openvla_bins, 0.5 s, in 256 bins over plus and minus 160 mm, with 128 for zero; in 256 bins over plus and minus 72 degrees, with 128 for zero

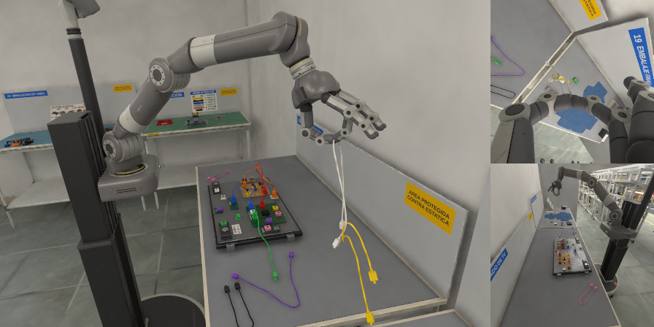R 222 -55 730, 45 89 8, 66 -28 -70, 0, tips 0 -13 158, 30 94 176, 0 6 160, -30 94 176. Base. Camera 739, -6 -93 -36

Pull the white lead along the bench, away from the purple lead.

137 122 157 130 127 128 0 128 128 128 128 128 128 128 128 128 128 128 128 128 128 128
